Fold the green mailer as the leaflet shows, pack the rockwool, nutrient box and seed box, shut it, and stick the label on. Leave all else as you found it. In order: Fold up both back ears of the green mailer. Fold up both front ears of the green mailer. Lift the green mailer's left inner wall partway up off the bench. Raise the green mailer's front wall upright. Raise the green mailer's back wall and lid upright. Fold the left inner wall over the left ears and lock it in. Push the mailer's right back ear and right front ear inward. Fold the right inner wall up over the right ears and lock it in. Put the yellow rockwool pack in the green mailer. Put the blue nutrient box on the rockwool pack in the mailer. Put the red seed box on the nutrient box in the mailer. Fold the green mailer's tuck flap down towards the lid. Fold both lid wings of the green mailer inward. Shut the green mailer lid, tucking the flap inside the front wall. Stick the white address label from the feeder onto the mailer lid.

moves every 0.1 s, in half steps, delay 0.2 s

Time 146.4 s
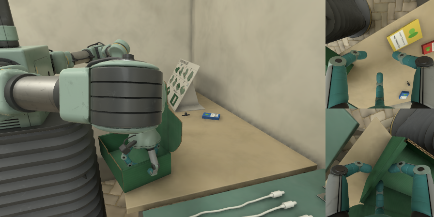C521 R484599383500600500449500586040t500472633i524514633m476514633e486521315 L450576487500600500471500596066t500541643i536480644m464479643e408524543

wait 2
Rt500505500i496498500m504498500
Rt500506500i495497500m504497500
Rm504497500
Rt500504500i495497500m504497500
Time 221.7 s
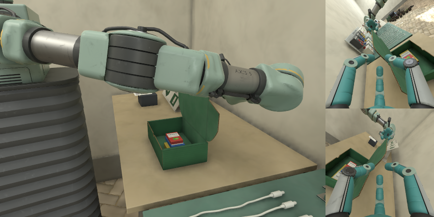C521 R540540403473520594595488530028t500478647i519511647m481511647e487512334 L520540472526521406404512476028t500522647i519489647m481489646e434527516

hold
hold
R491496502 L493496498
R490496503 L492494499
L490494500
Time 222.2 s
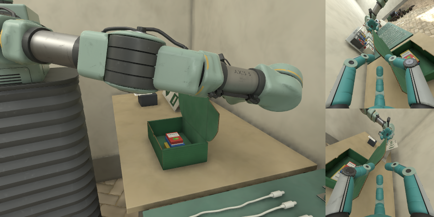C521 R540540403473521594595488530028t500478647i519511647m481511647e487512334 L520540472526521406404512476028t500522647i519489647m481489646e434527516

hold
hold
R494496502
hold
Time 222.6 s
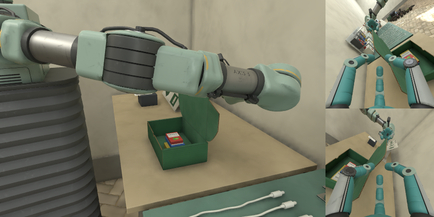C521 R539540403473521594595488530028t500478647i519511647m481511647e487512333 L520540472526521406404512476028t500522647i519489647m481489646e434528517

R493498511 L497498492
R488502530 L502502473
R483506546 L508506458
R482508555 L509508450
R483506553 L510508454500498500500
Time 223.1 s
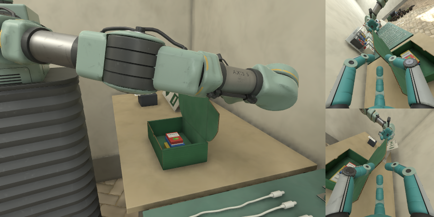C521 R538541407473521594595488530028t500478647i519511647m481511647e487512333 L521541469526521406404512476028t500522647i519489647m481489646e435528515

R486504547 L506506462
R487502538501500492500 L505502471501500492500
R492498522508494468500e507500515 L502498483509506470500
R496494511515490448500 L499494493515512448500
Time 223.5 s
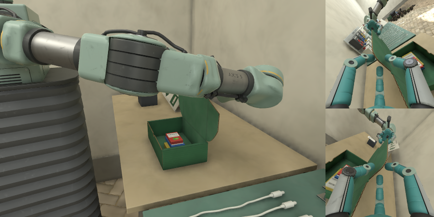C521 R536542415473521594595487530028t500478647i519511647m481511647e487513335 L523542462527521406404513476028t500522647i519489647m481489646e436530511

R500490503518486435500 L499492498520514434500
R497490502518486432500 L496490498518516432500
R491492502518486435500 L490492497518514435500
R484494499518486435500 L484492495518514435500
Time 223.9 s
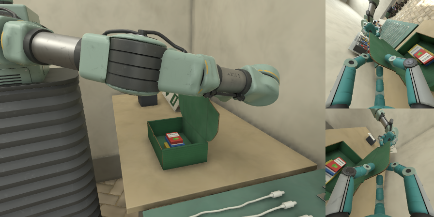C521 R537542416474521594583455533028t500478647i519511647m481511647e487513335 L524542461527521406412545485028t500522647i519489647m481489646e437529510

R476494498518484432500 L475496494518514432500
R471498495520484428500 L471498492520516428500
R469502496521484426500i501498500 L468502492522516427500t500499499
R471506495521484426500i502496500 L470506491522516427500t500498499i502503500
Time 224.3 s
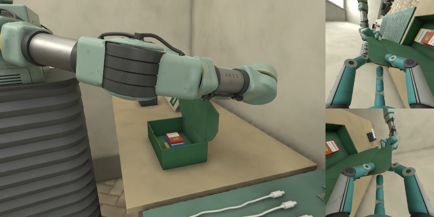C521 R534541416473521594556424533029t500477647i518514647m481511647e486514332 L521541460527521406435576498029t500523647i518487647m481489646e434532513

R472508496521484426500t500502499 L473510491522516424500
R475512497519484427500i502495500 L474512492522516427500
R475516497517488431500i502494500 L477516493521514433500t500498499i503506499e480530500
R478518497514494436500i502494499 L478518494522508440500
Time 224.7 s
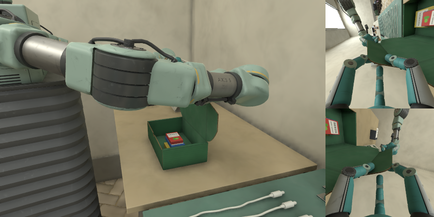C521 R529542415474521594516405525030t500477647i519514647m481511647e483517327 L517542458527521406473595514029t500523647i518486647m481489646e431537516

R479520496509502440500i502493499 L479520496523498444500t500498499i502507499
R479520496509510443500 L479520499522490447500t500498500
R481522495511514446500 L480522498519484447500i499504499m502501499
R484524495517516444500i500495500 L483524498514484443500t500496498i494504497m506504497
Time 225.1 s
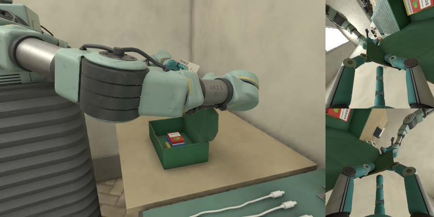C521 R527546414481523595481404519029t500478646i520511647m481511647e478519321 L514546457533523408506596527029t500522646i520488646m481489646e425544518

R488528497525518438500 L486528498511482433500i493504497
R492530499533518431500 L490530500507482424500t500497499i495503499m504502499
R493534501540522428500t500499500i500495499 L491532502503478416500t500499500i498502500
R496534501548524428500 L494530502497476414500t500500501i500501501m499499501
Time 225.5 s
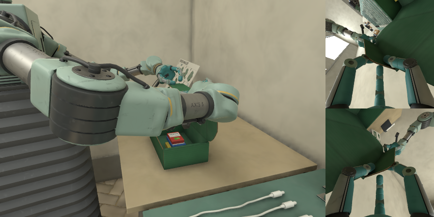C521 R525550413497514599450414510028t500478646i519511647m481511647e471526314 L512550457549515414537586536018t500518645i515490644m486492644e415556517

R498534501550528431500 L497532502492474415500t500501501i501501501m498499501
R503532500549526439500i502497500 L501528504491474423500t500504501i506498502m494497502
R503522500535520460500 L501520504494482446500t500504501i506498502
R503512500520510480500i503498501 L500510503496490472500i506498502
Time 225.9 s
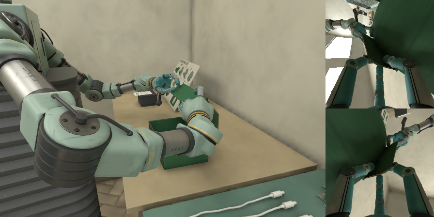C521 R525555413510485598420440500027t500478646i517509646m481511647e463544316 L512555458561485422568561541020t500519646i515490645m485491645e406571504

Ri504498501 Li505499502
R498500501 Li503499500
Ri505499501 L497496500i503500500
Rt500500501 Li502501500
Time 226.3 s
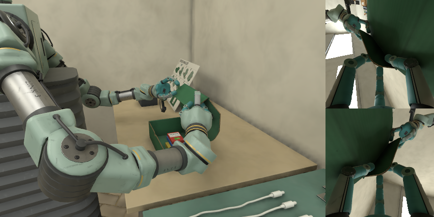C521 R526556413513476596415448499027t500478646i517510646m481511647e461549319 L513556458562476425573553543029t500522646i520488647m481489646e406574499

Li501501500
R497500502500500500500i505499501 L500496500
Ri505499501 Li500501500
Li499501500
Rt500500499i505499501 Li499502500
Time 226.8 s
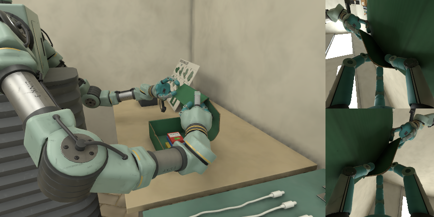C521 R526556413513476596415448499028t500478647i518510646m481511647e461550319 L513556458562476425573553543030t500522646i521488647m481489646e406574499

hold
Li499502499
Rt500499500i505500501m499500500 Lt500501500i500501499m499499500
R497490502489494516500t500496501i508502501m496502500 L498490501504506518500t500504500i503499499m496498500
R494480502470484536500i509502501 L497480500507516545500t500504500e517450578
R494466499454474561500t500496500i508502500 L496468501509526574500i504498500m497498500
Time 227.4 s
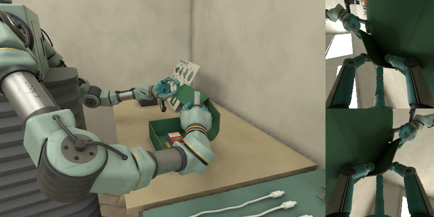C521 R526556413513476596415448499030t500477646i520511647m480511647e461549319 L513556458562477425573553543030t500523646i520489646m480489646e406574500

R498462497446470577500t500498500m499501500 L494464505505530595500
R501462489449474588500 L493464513497526601500i503499500
R506464478456482587500i501499500 L493464523490518599500
R507468464467492581500i499498500 L487468535485510585500i500500501
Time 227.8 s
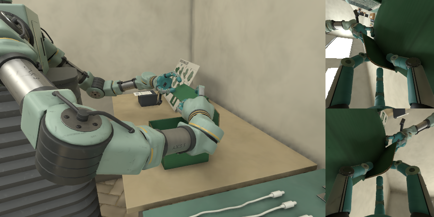C521 R525552413502503600437422504041t500473647i528515647m477513647e469529314 L513552458554504416551578537037t500526646i524486646m477487646e413558518

R508472451477498571500i498498500 L483470546481504573500i499501500
R507476444482498549500i497498499 L477476556488502550500i498501500
R509478443486492518500i497498499 L476478557503508523500
R510480451485482484500i497499500 L481482550521518494500
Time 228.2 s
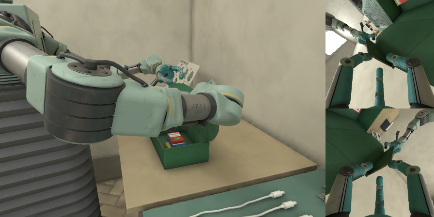C521 R526548407491520597478404518040t500473647i527514647m477513647e472519313 L511548463542521412510596527038t500526646i524486647m477487646e416546526

R511484466481470456500i497500500 L489484541539530472500
R512488476477460434500 L497488532554540455500
R514490482473452420500 L501490527565548444500
R514490482474446411500 L501490524568554437500
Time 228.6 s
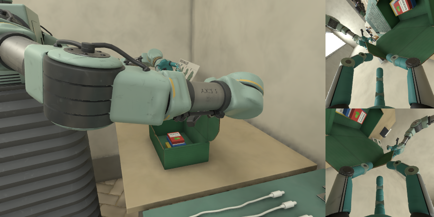C521 R528546398483531594467409524038t500473647i524513647m477513647e475515315 L508546472534531411515591538037t500526646i523487646m477487646e419535530

R513490485477440409500 L500490523567558433500
R512492483483436409500 L501492524561564432500
R513494485488432410500 L501494524556568431500
R515496486494428414500 L503496523549572429500
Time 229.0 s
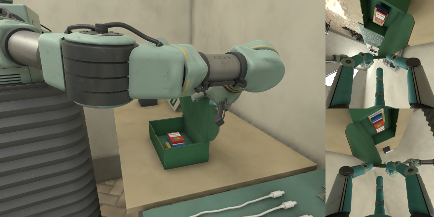C521 R531546395477554581421441517037t500473647i523513647m477513647e479509319 L509546476523554419559559556037t500526646i523487646m477487646e426521530

R515496486499424417500 L504498522543576428500
R513498487503420419500 L504500522539580429500
R511500489505418422500 L504500522537582431500
R513500490507416424500 L502500519534584433500
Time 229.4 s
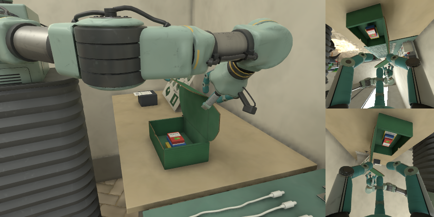C521 R534546392477569569403487480037t500473647i523513647m477513647e482505324 L510546480516568429593513533037t500526646i523487646m477487646e430512527

R513502490508416425500 L502500519533586431500
R511502491509414427500 L502502516531586433500
R509504495510414429500 L504506512528588432500
R506506501512412430500 L505508506525588435500
